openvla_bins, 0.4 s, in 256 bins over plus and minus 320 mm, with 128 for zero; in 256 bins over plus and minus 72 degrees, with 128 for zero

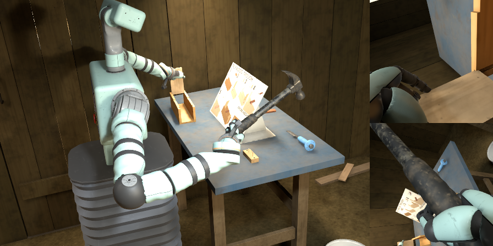R 140 -3 1383, -29 -65 70, 69 36 62, 0, tips 33 56 80, 18 29 62, -2 29 60. L -46 -251 2432, -14 13 98, -97 17 -16, 47, tips 14 1 105, 12 -79 105, 6 -38 52. Base. Camera 973, -8 -90 -42

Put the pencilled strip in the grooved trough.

128 128 128 128 128 128 0 128 128 128 128 128 128 128 128 128 128 129 128 128 130 129 99 128 128 128 128 128 128 128 128 128 128 128 128
